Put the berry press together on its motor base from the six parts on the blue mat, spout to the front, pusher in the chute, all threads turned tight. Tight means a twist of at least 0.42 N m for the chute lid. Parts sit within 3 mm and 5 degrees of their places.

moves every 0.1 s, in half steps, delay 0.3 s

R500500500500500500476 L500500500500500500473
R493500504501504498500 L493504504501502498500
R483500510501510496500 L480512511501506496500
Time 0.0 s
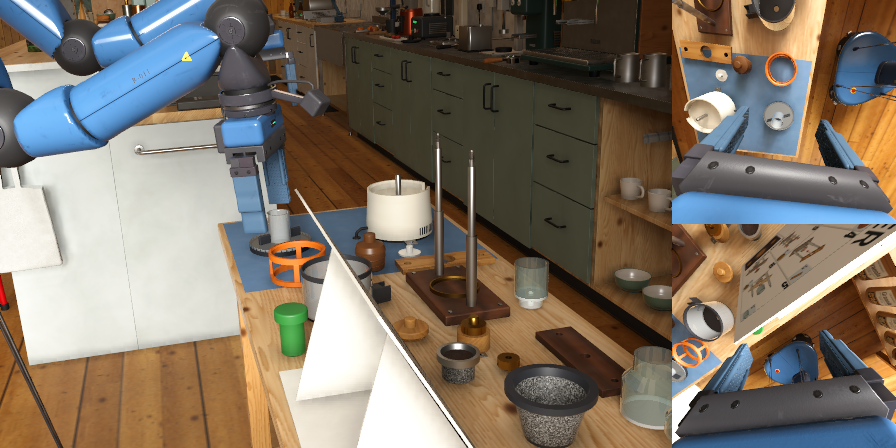C518 R474572482508600505479506403094e395540487 L465556597507600495401506486094e386524597

R466502520502524494500 L461528521503512490500
R449506530501542488500 L442542530506522485500
R436510539505556483500 L426548536508530484500
R431512544509566480500 L417550540512536485500
R432514544514564479500 L411548539515540483500
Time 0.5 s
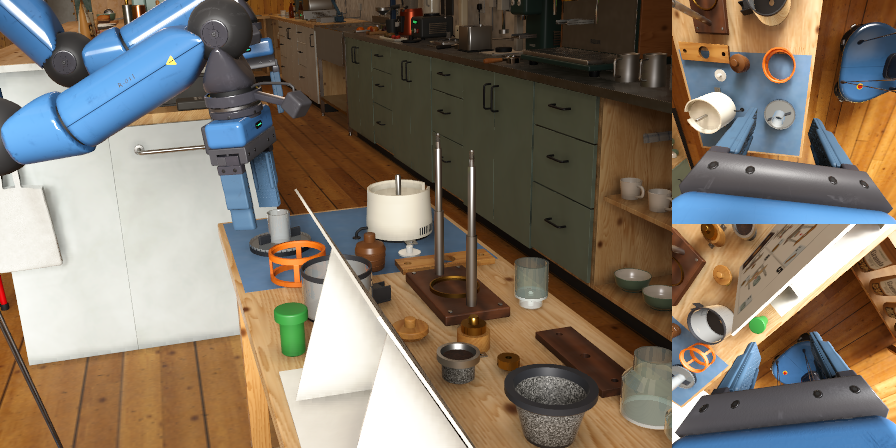C518 R468573486514599504461509408070e385544489 L458562601514599496401513496067e376533598

R439516542517556482500 L407542538516542486500
R452514533514542487500 L407538538520542489500
R467510522508524492500 L409536540521538491500
R482506514505510495500 L413538541518532494500
R492502506502504499500 L421540539518524496500
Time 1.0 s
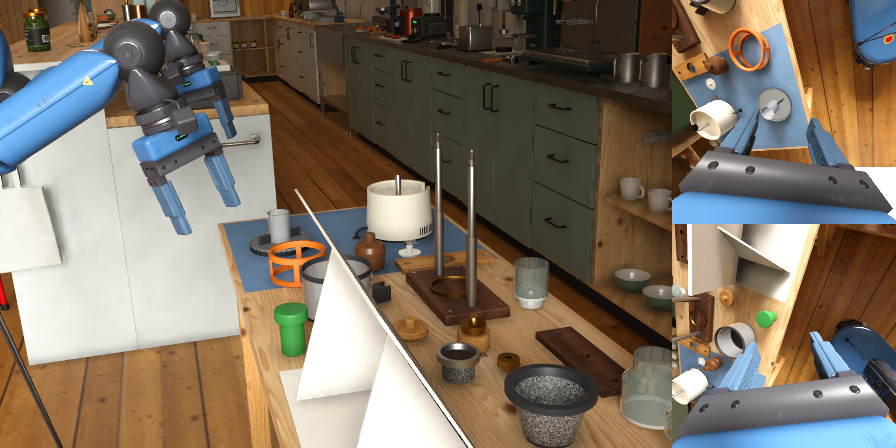C518 R451576497532595502423528442070e358550491 L434574612527596502410525535067e345547598

L437536533513514497500
L458526524509508498500
R502500499 L478516513
L493506504
hold
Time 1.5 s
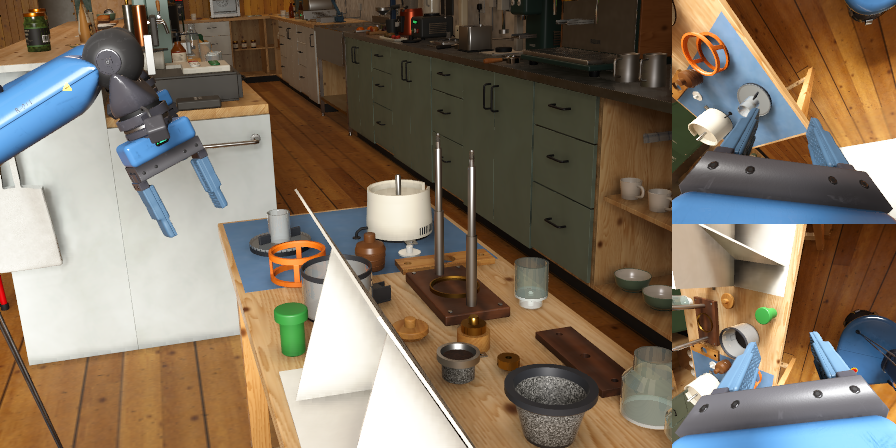C518 R448577499535594503421531447070e353550491 L415583621533594509420522556067e322550594

L500500500
hold
B501500501
B505499502
B510497505
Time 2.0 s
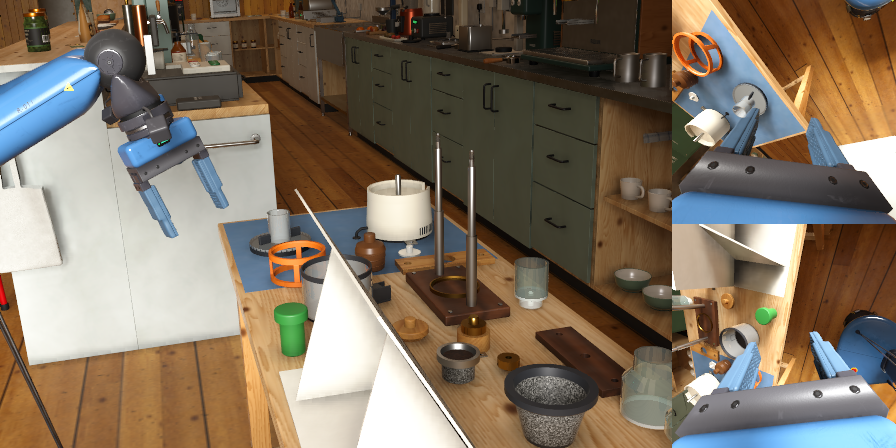C518 R449577499534594503421530447070e354550491 L414584622532594509420522556067e321550594

B515496507
B519495510
B524494512
B527493514
B530492515
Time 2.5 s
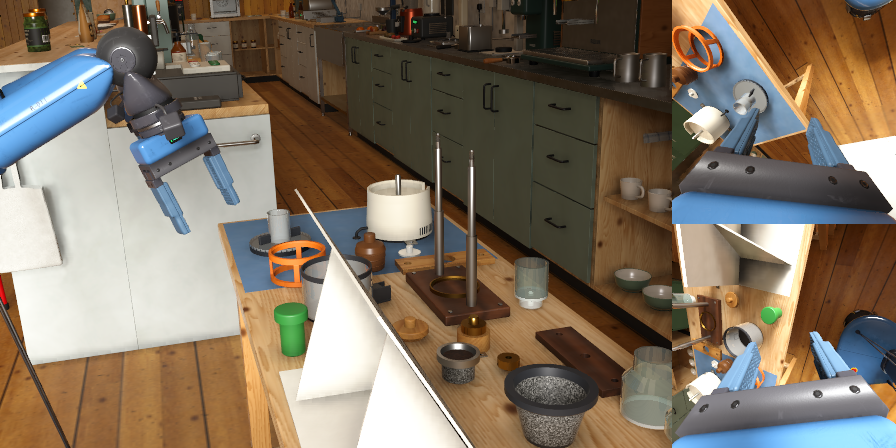C518 R455577502535594504422531445070e361550492 L418584624532594510419522554067e326550594

B533492517
B536491518
B537491519
B538490520
B539490520
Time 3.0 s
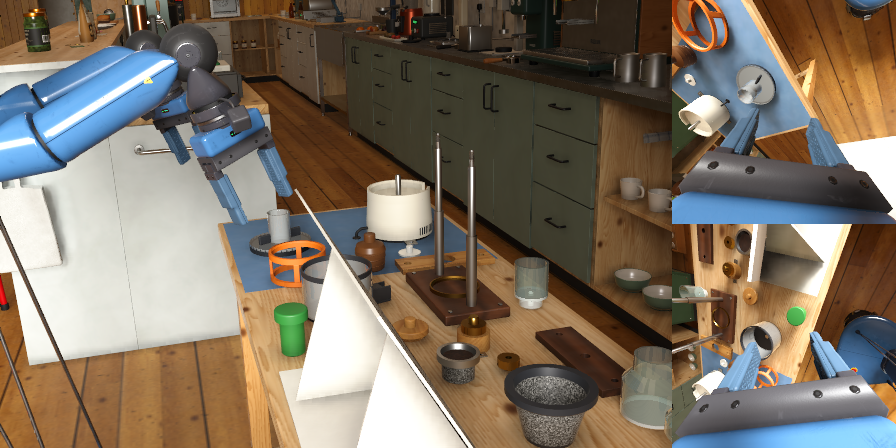C518 R475577511534594506426531440070e381550496 L430584631532594512416522549067e340550595

B540490520
B539491520
B538491519
B536491518
B534492517
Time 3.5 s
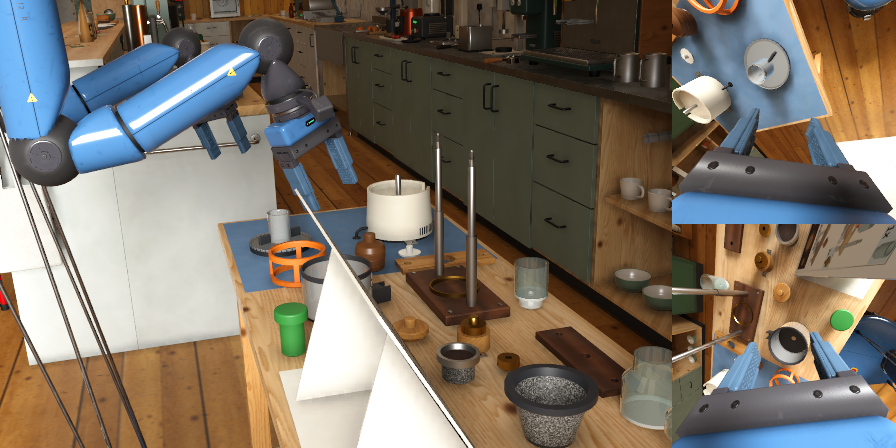C518 R499577525533594508430530435070e406550502 L445584641530594515412522543067e358550598

B530493516
B527493514
B523494512
B520495510
B515496508
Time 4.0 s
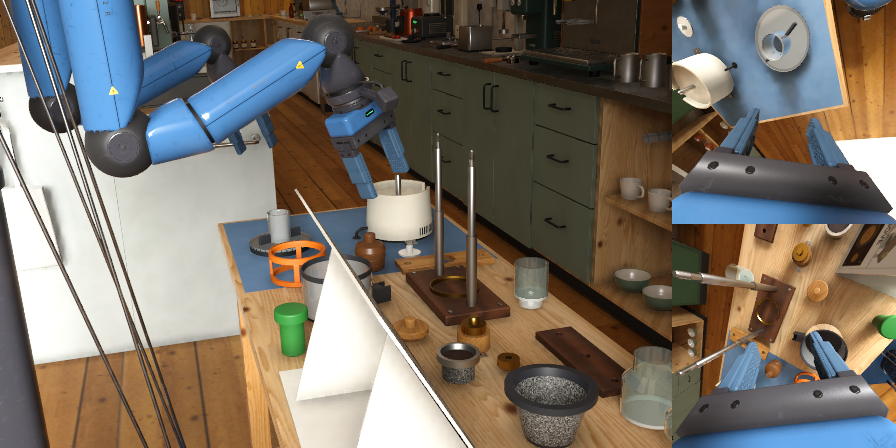C518 R518577538533594510435530431070e427550509 L457584650529594516410522537067e372550602

B511497506
B506498503
hold
hold
hold
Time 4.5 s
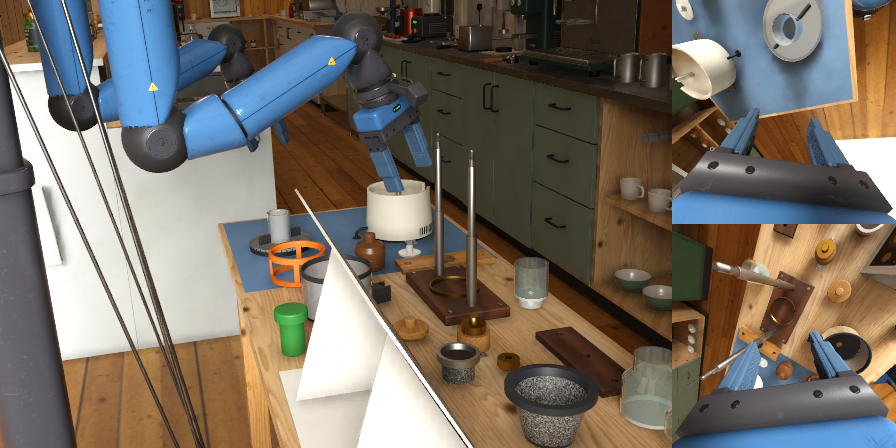C518 R526577544532594511437530429070e435550512 L461584654529594517409522534067e378550604

hold
hold
hold
R493506501503510502500
R480512498508522502500
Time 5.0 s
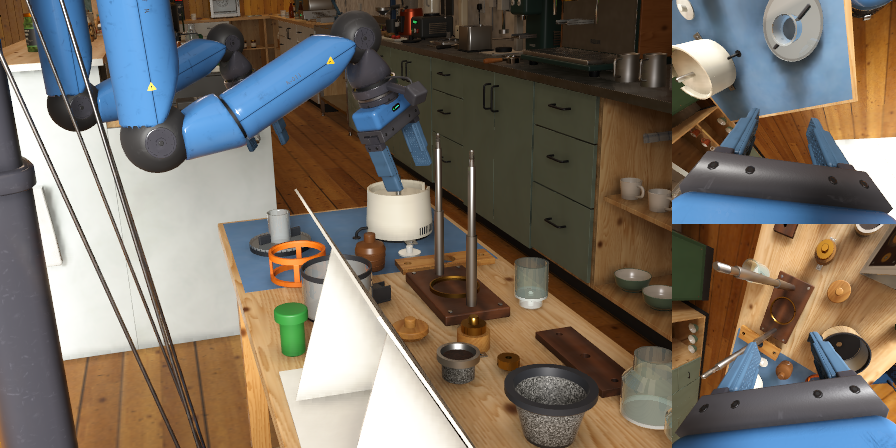C518 R525577543533594511437531429070e435550512 L461584653529594517409522535067e378550604

R465522497515540506500
R454530497521558507500
R453532499525568509500
R455532498526572510500
R460532498526574510500
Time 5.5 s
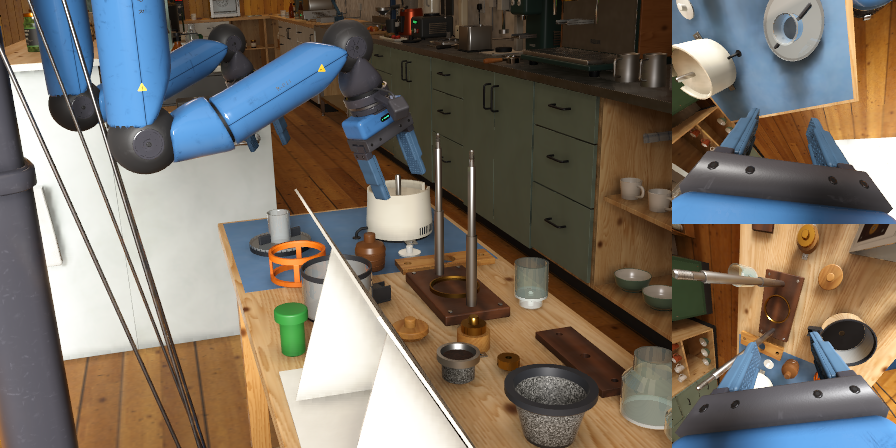C518 R519582543532594512418534454070e428550509 L461584654529594517409522535067e378550604

R462530499526576510500
R462530499528576511500
R462532499528574511500
R460534498527574513500
R459536500525574512500
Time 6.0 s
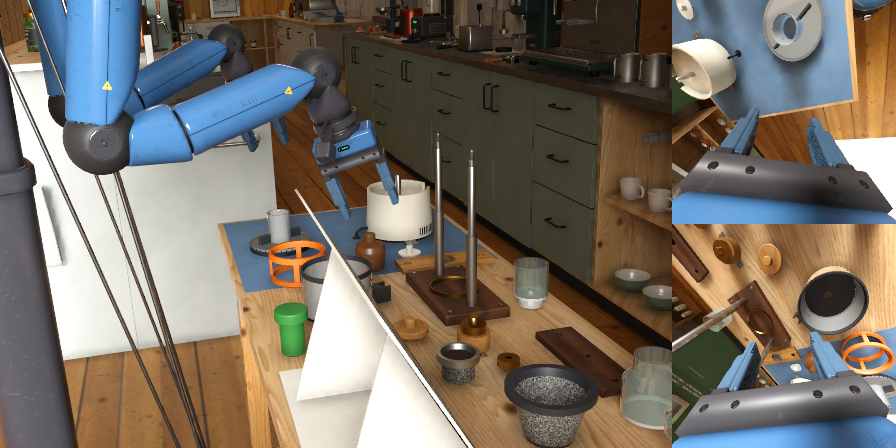C518 R508589543532594513406529519070e418548505 L461584654529594517409522535067e378550604

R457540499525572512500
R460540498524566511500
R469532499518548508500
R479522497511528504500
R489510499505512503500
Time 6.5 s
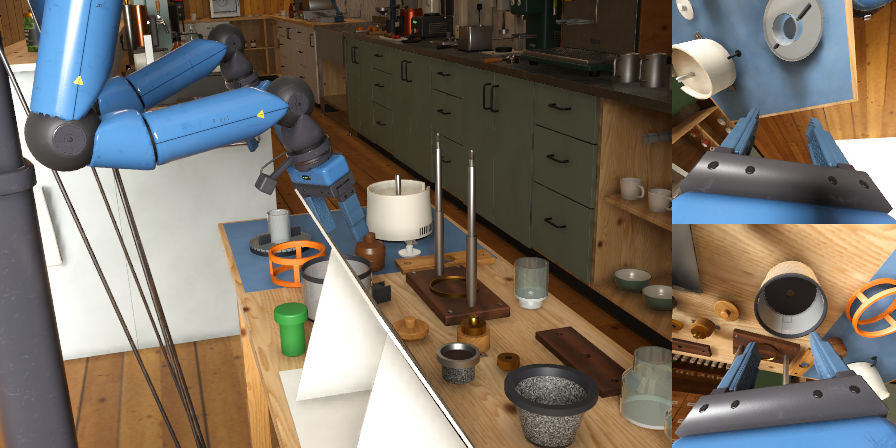C518 R496601542531594514445505583070e407544498 L461584654529594517409522535067e378550604

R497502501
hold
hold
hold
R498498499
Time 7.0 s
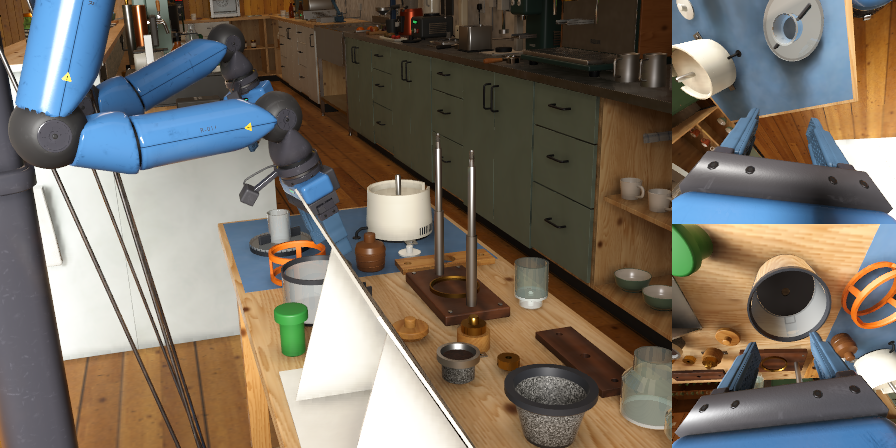C518 R493604542531594515456500590070e404543496 L461584654529594517409522535067e378550604

R487494499
R470492500500502500500
R449496501
R436500503500502500500
R443504503500500500500
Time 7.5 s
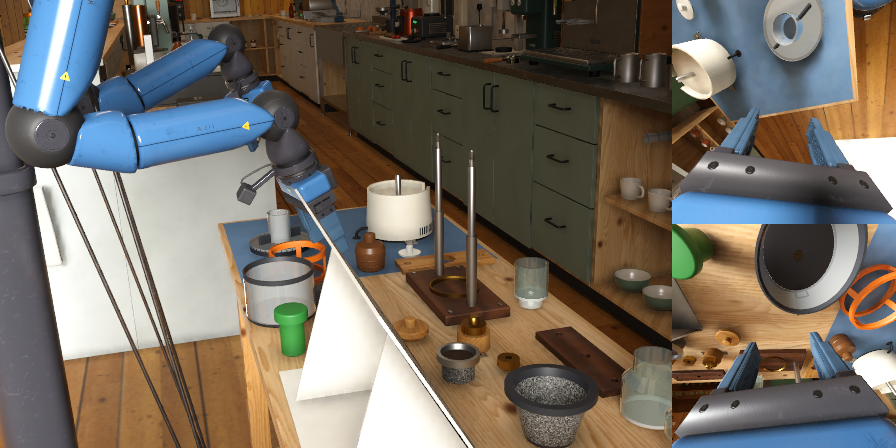C518 R491603542531594515456500590070e404543495 L461584654529594517409522535067e378550604

R461506501500498500500
R481504501
hold
hold
hold
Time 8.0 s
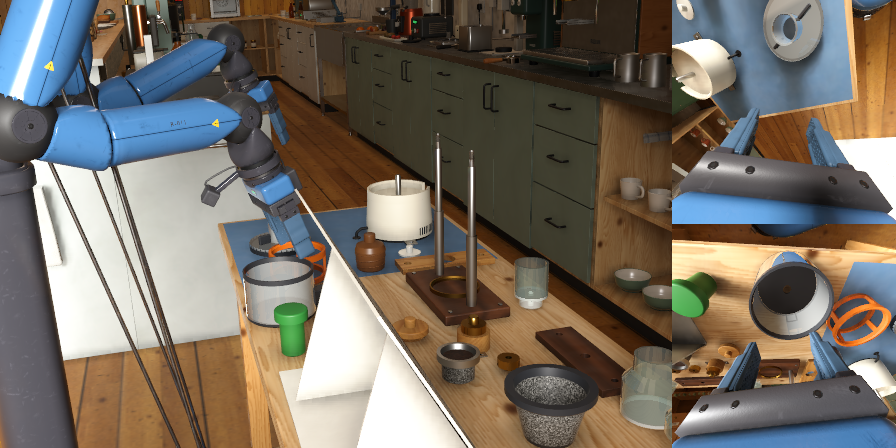C518 R478604542531594515456500590070e400537482 L461584653529594517409522535067e378550604

R493498501
R481496501501500498500
R470496501
R462498502
R467502502
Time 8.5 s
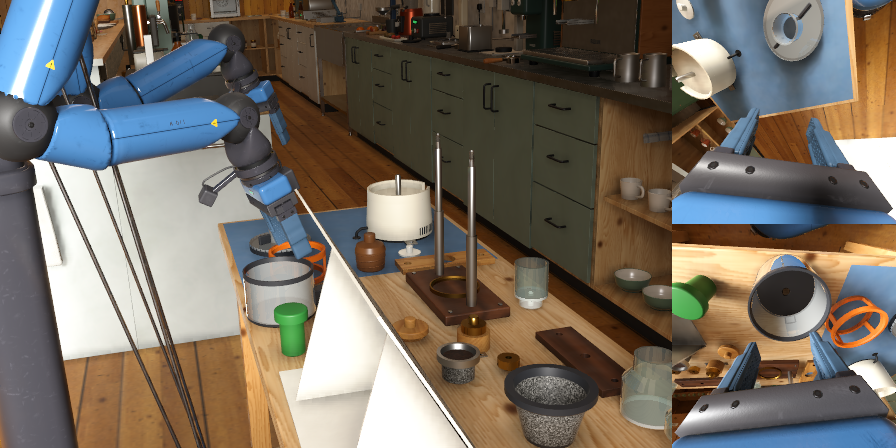C518 R476603543531594515456500590070e401536479 L461584654529594517409522535067e378550604

R478504502499498502500
R488502500
hold
hold
hold
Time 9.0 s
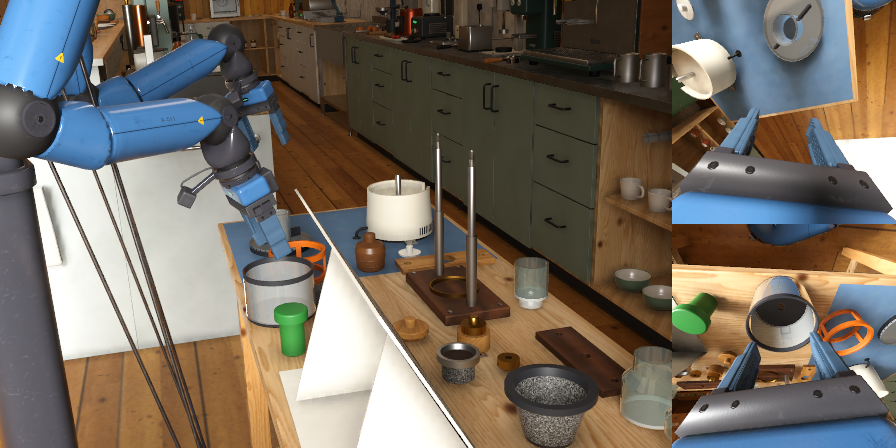C518 R469604543531594515456500590070e406534470 L461584654529594517409522535067e378550604

R502510501
R504520500
R504532500
R504540500
R505542503
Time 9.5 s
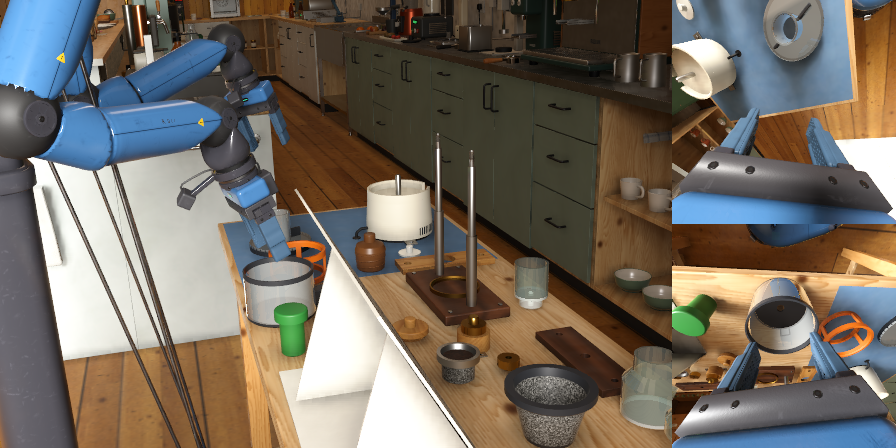C518 R469605543531594515456500590070e406534470 L461584654529594517409522535067e378550604

R507540504
R505532503
R502522501500502500515
R502512501
hold
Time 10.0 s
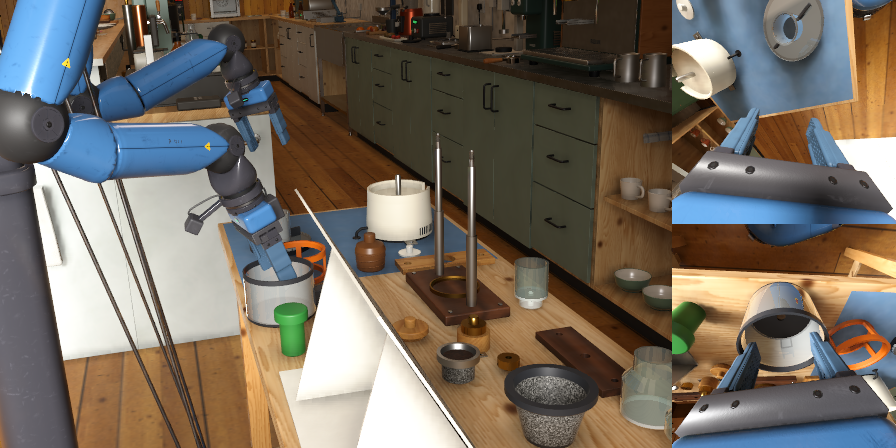C518 R471616544531594515456500590070e406537475 L461584654529594517409522535067e378550604

hold
hold
R499502497500500500500
hold
hold
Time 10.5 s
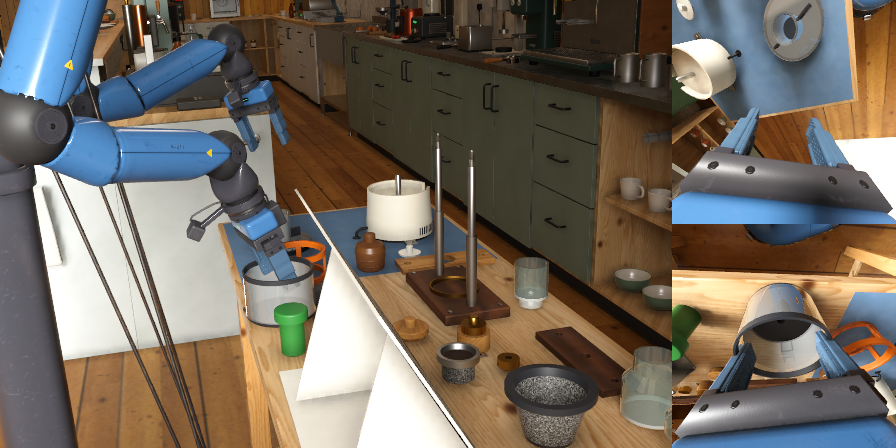C518 R471618544531594515456500590083e407537475 L461584654529594517409522535067e378550604

R500490500500500500506
R500476500
R503454504
R504436505500502500500
R507422513
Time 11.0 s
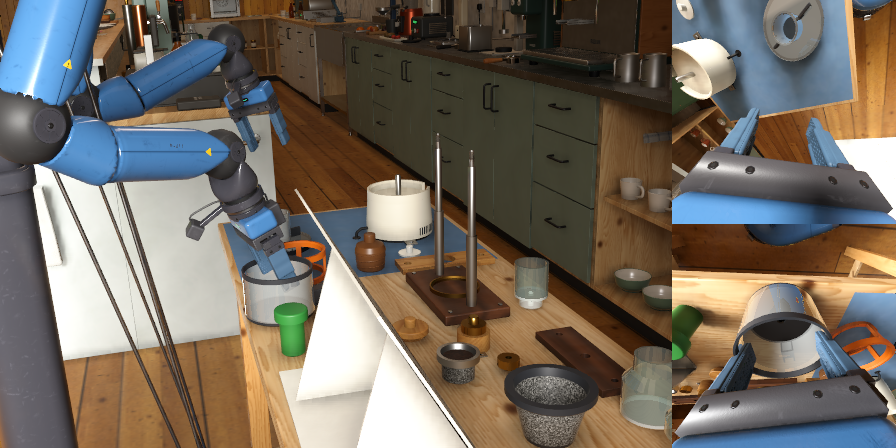C518 R471615544531594515456500590084e406537475 L461584654529594517409522535067e378550604

R513418521500502500500
R522424531
R523434536
R519456531
R513474521
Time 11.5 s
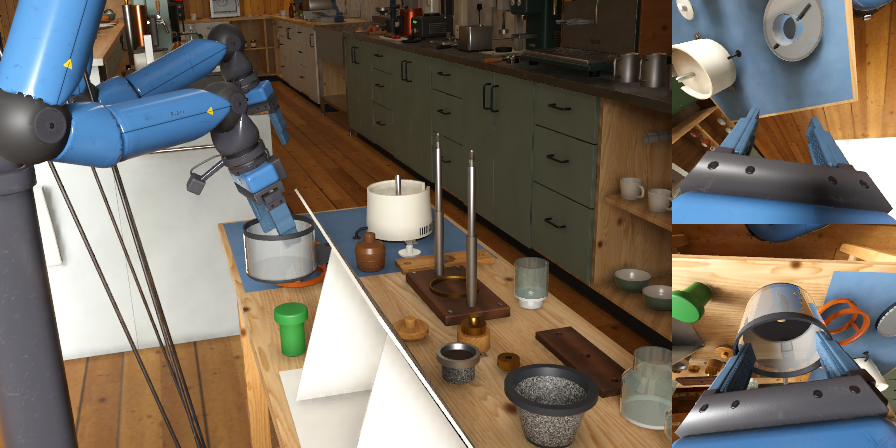C518 R474596548531594515458500591084e408538476 L461584654529594517409522535067e378550604

R507488508
hold
R500498500
hold
R501496503
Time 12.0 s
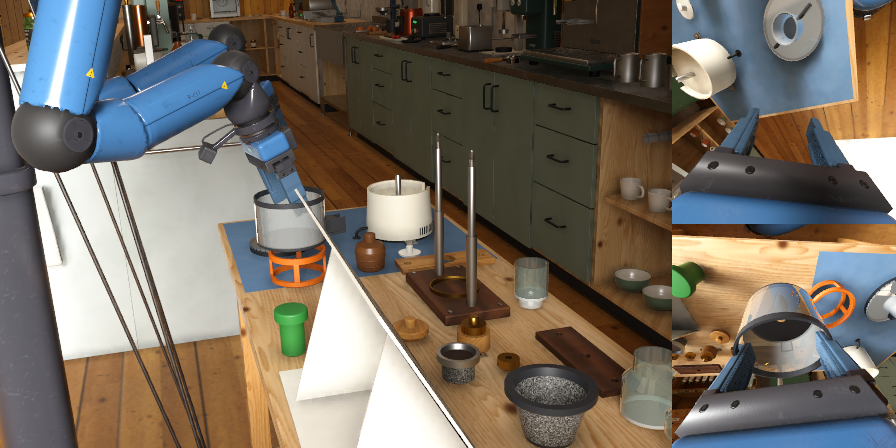C518 R477589553531594515458500591084e412541480 L461584654529594517409522535067e378550604

R508488511501502498500
R514480524
R528470545
R540464564500502500500
R548466577500504500500
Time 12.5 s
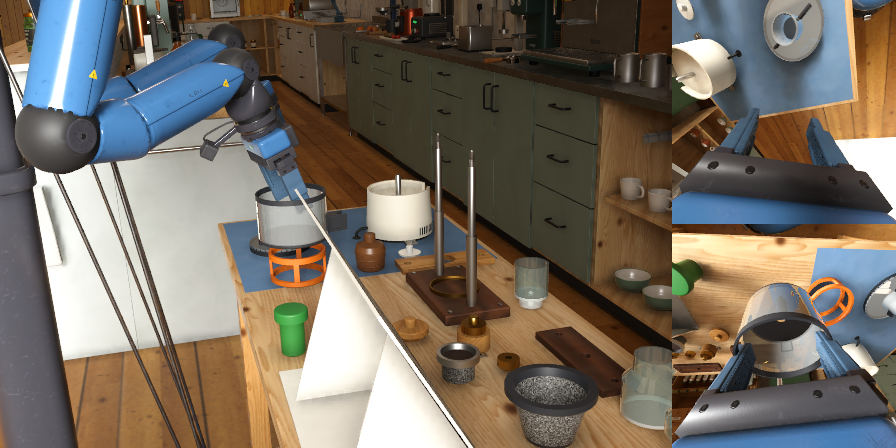C518 R479587556532594515458500591085e414542483 L461584654529594517409522535067e378550604

R552472584500504500500
R551478586502504501500
R551482586502504501500
R549484585501506498500
R549486585501506498500
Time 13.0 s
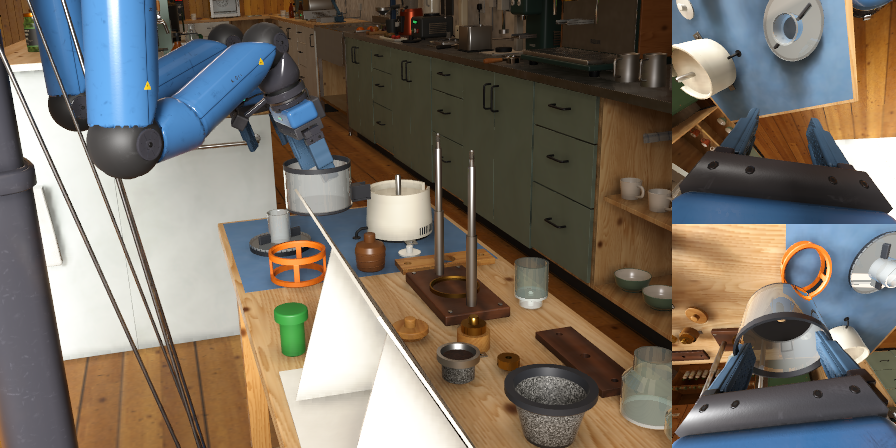C518 R492579576531594514461499592085e431550505 L461584654529594517409522535067e378550604

R550490587500506500500
R550492587500506500500
R550494587501506498500
R548496586501506498500
R547498588501508498500
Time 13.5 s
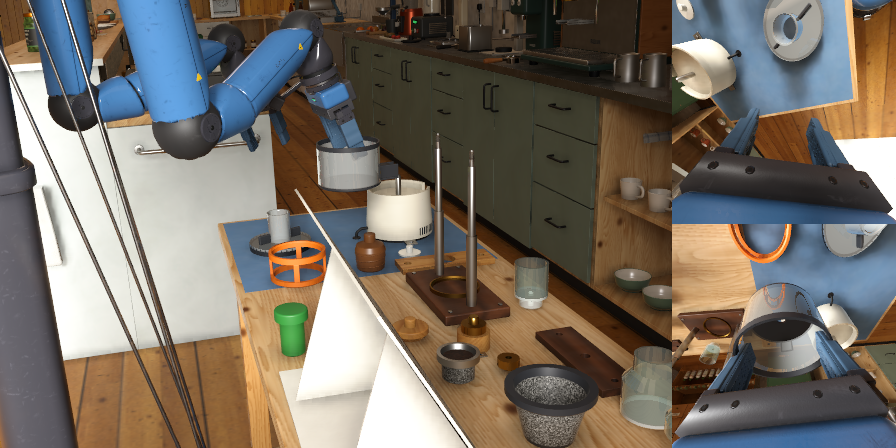C518 R506577600532594512467500594085e446548529 L461584654529594517409522535067e378550604

R547502588503506499500
R548504586502506501500
R547508584500506500500
R543512579501504498500
R537516569501504498500
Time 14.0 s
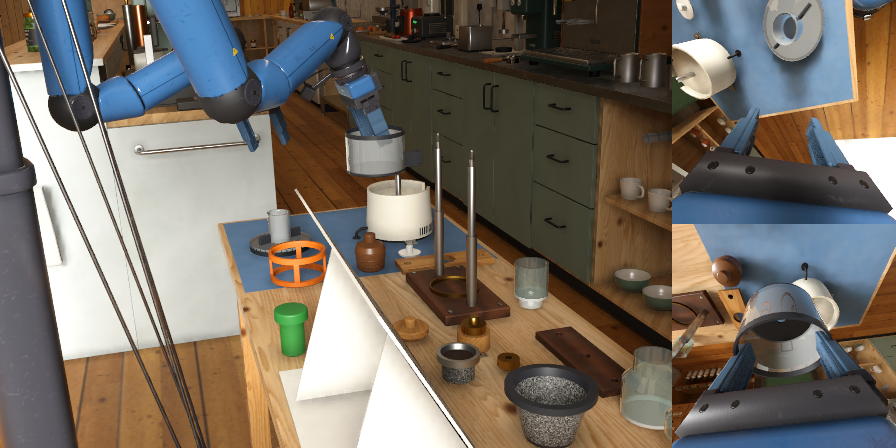C518 R519578624533594510473499596085e459538551 L461584654529594517409522535067e378550604

R527516550
R516512532
R507506513
hold
hold
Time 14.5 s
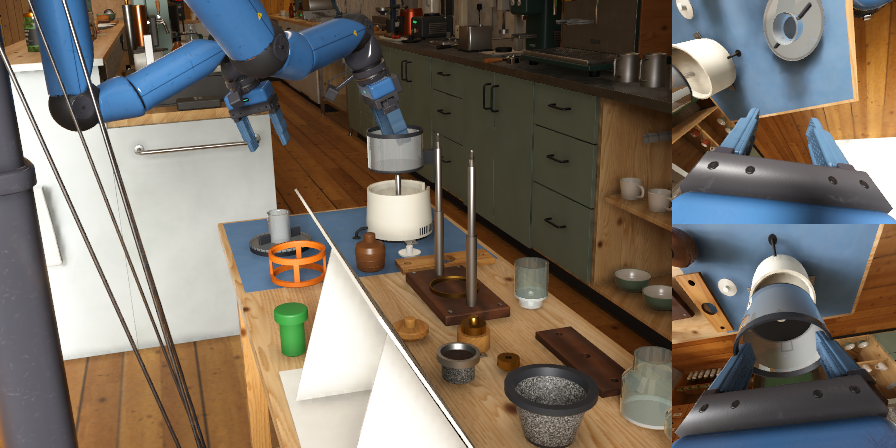C518 R528582641534594508476500597085e468524567 L461584654529594517409522535067e378550604

hold
hold
R502508501
R503518499
R501526498
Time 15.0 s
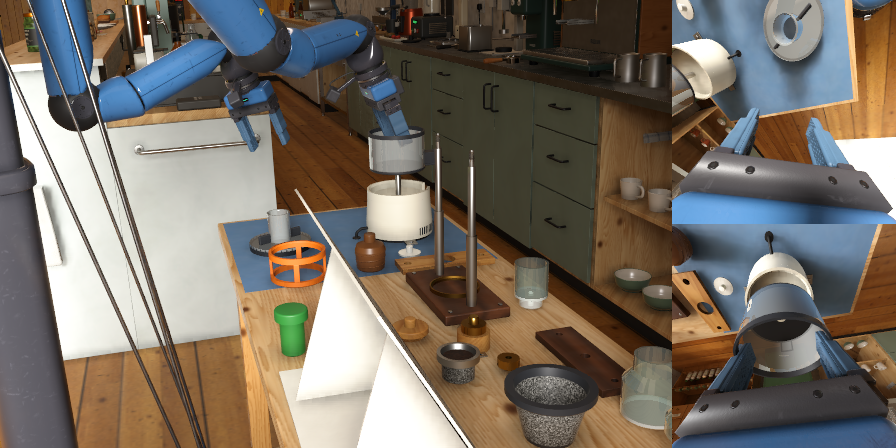C518 R529582641534594509476500597085e468524567 L461584654529594517409522535067e378550604

R501530498
R498532499
R498530499
R498526499
R500522500
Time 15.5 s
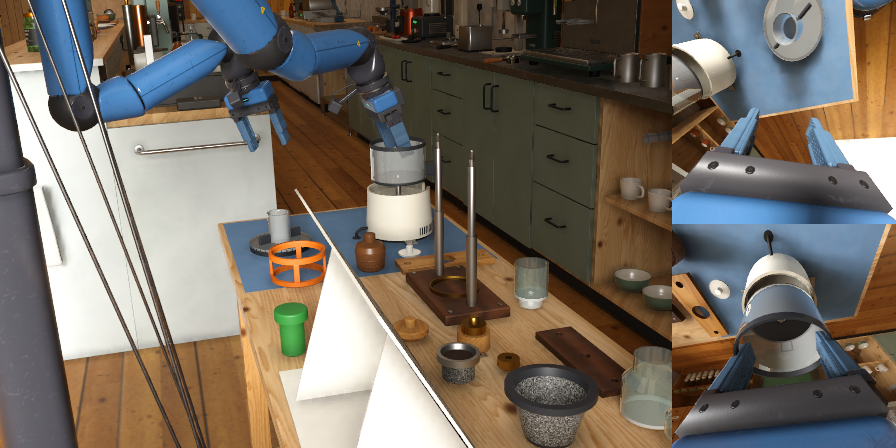C518 R529590641534594509476500597085e469523568 L461584654529594517409522535067e378550604

R500518500
R500514500
R500510500
hold
hold
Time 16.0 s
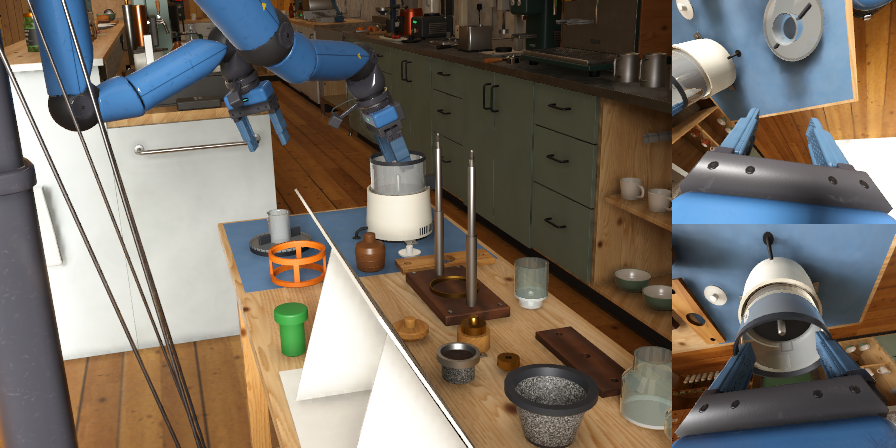C518 R529596641534594509476500597084e469521569 L461584654529594517409522535067e378550604

R500502500500500500490
R500502500500500500490
R500502500500500500490
R500502500500500500490
R500500500500500500497
hold
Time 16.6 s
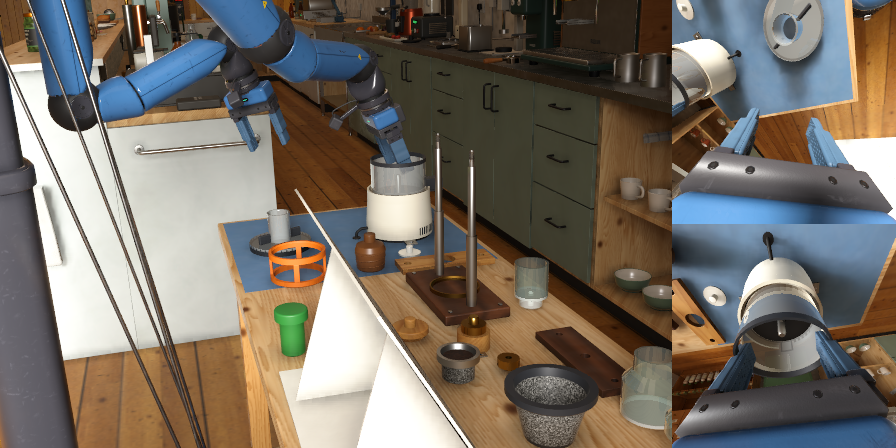C518 R529596641534594509476500597075e470520570 L461584654529594517409522535067e378550604

hold
R499500497
hold
hold
hold
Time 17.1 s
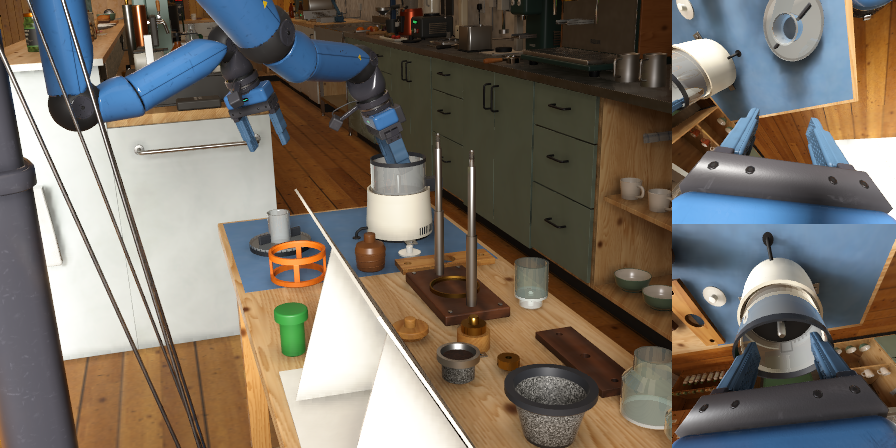C518 R529597641534594509476500597071e470521570 L461584654529594517409522535067e378550604

R500484500
R498468499
R485458485500496500500
R470456467500492500482
R451468445499488502500
R438480431499484502500
